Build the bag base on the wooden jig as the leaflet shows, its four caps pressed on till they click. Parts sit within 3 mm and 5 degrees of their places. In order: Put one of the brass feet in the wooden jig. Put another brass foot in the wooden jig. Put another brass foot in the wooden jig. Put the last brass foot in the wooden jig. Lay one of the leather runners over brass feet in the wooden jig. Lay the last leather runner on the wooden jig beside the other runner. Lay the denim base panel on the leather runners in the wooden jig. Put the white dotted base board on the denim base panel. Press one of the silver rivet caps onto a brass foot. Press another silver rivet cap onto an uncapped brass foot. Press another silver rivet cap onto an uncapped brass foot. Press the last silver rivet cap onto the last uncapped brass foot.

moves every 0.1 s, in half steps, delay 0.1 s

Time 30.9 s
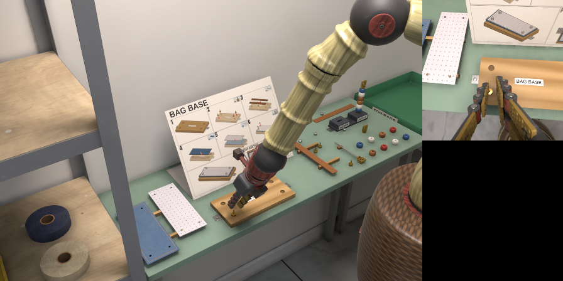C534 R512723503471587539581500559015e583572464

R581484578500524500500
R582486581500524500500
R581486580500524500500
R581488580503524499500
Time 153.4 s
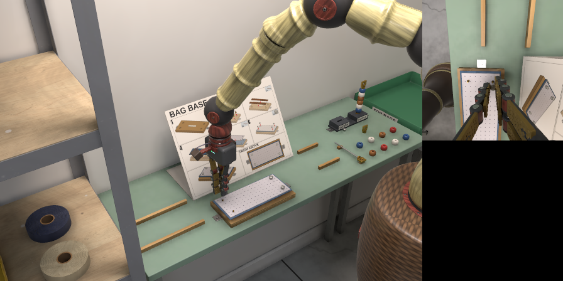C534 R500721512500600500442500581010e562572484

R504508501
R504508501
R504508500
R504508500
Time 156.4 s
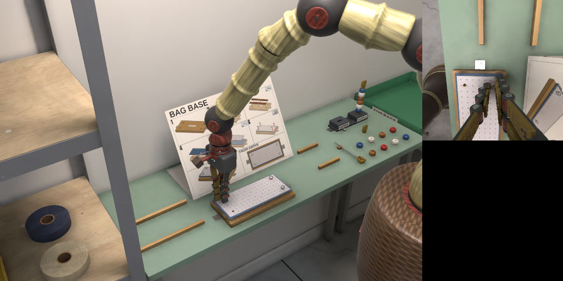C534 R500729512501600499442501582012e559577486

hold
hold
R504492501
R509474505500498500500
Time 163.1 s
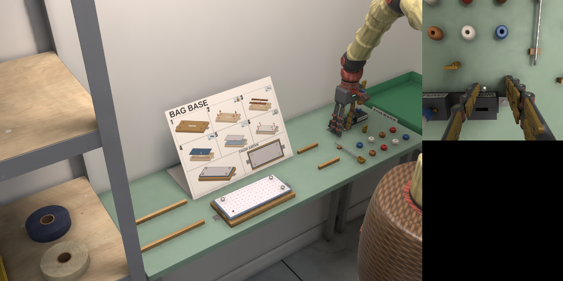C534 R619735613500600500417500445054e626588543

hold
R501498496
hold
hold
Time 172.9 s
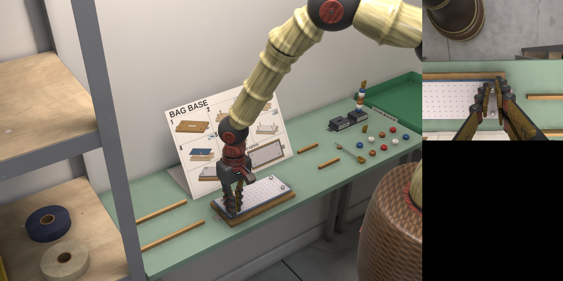C534 R509728498500600501416500445011e562572478

hold
hold
R503508499
R503496499498500499510
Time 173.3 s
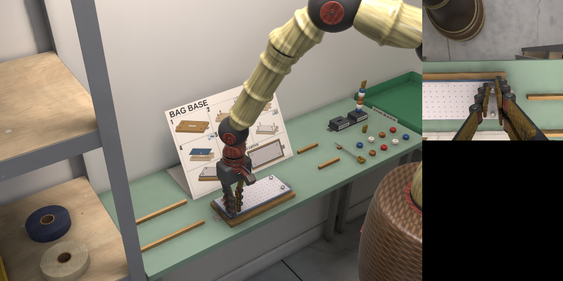C534 R509729498500600501416500445011e562572478

R503494499
hold
hold
hold
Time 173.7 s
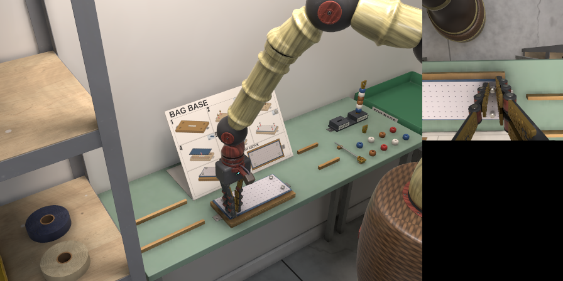C534 R508729498501600500416501445016e562571478

hold
R504492501
R504474501
R504452500501500503510
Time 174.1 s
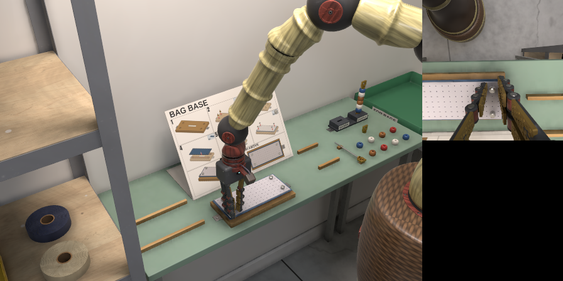C534 R509728498500600500416500445022e564570478

R514434497505500510500
R524426492507500520524
R534426489510502525500
R537430486510502530535
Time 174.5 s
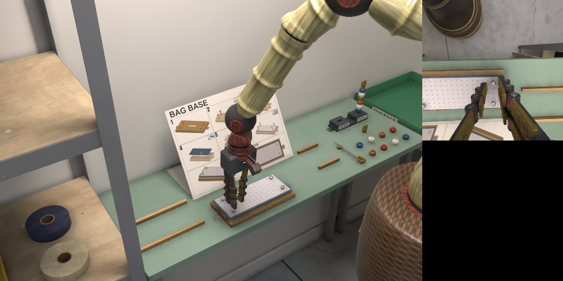C534 R512714497490599504417494445027e577557472

R535432486512500530500
R537436488512500530531
R531440491511498528500
R529450492511498521500
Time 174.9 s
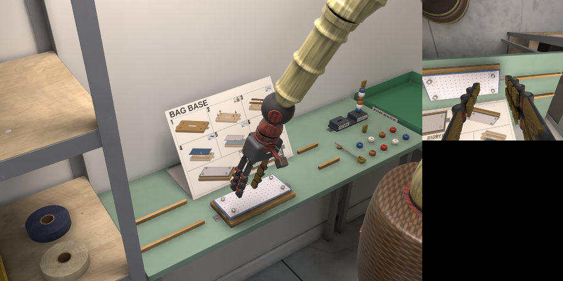C534 R520701494468594512419480444061e597547465

R517470496506498511500
R507488498503500503500
R500498500
hold
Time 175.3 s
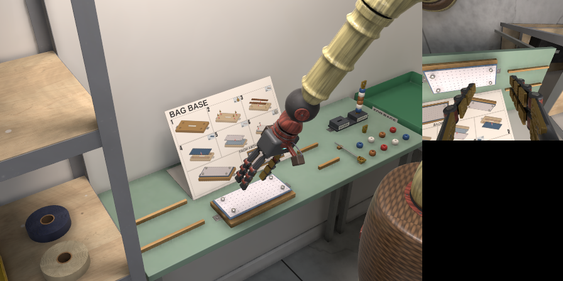C534 R522696493461591516422476443070e606548462

hold
hold
hold
R506496500
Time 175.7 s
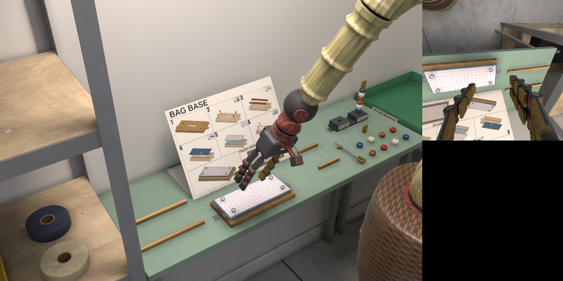C534 R522696493461591516422476443070e606548462

R506496500
hold
hold
hold
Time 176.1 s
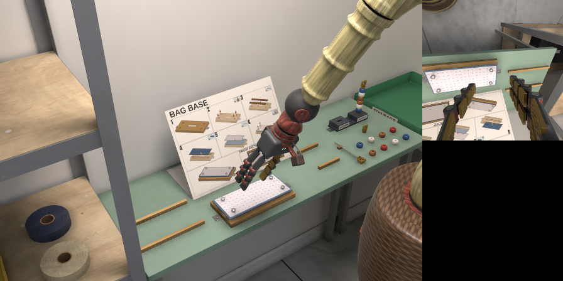C534 R522696493461591516422476443070e606547462

hold
hold
hold
hold
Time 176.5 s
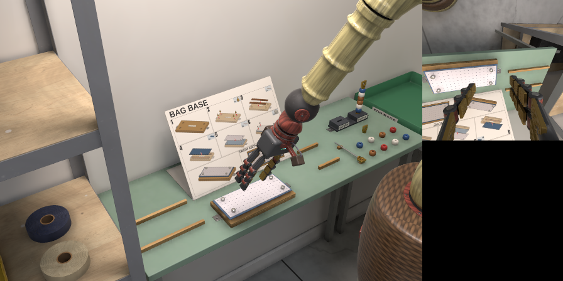C534 R522696493461591516422476443070e606547462

hold
hold
hold
hold
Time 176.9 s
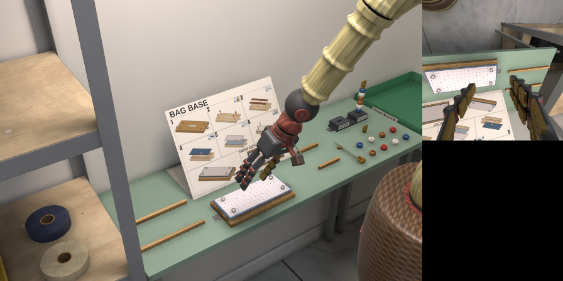C534 R522696493461591516422476443070e606547462

done
